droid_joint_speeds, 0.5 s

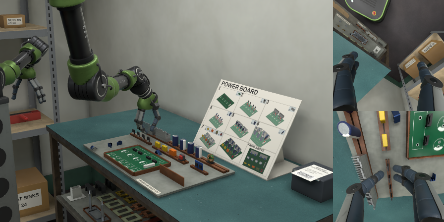R joints -21 11 78 -27 -58 -136, 567 -75 78, 0 0 -100, -97 26 0, 19, tips 0 -18 146, 12 18 147, -12 18 147. L joints 25 -13 120 -41 -100 -105, 324 412 175, 0 0 -100, -35 94 0, 126, tips 0 75 145, 12 -74 147, -12 -74 147. Torso joints 786. Base. Camera -685 -1256 654, 73 63 -28, 65 -76 0

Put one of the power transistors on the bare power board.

[0.00, 0.01, -0.04, -0.01, 0.02, 0.02, 0.94, 0.000, 0.004, 0.000, 0.000, -0.005, 0.001, 0.000, -0.005, 0.001, 0.00, 0.00, 0.00, 0.00, 0.00, 0.00, 0.00, 0.000, 0.000, 0.000, 0.000, 0.000, 0.000, 0.000, 0.000, 0.000, 0.000, 0.000, 0.000, 0.000]
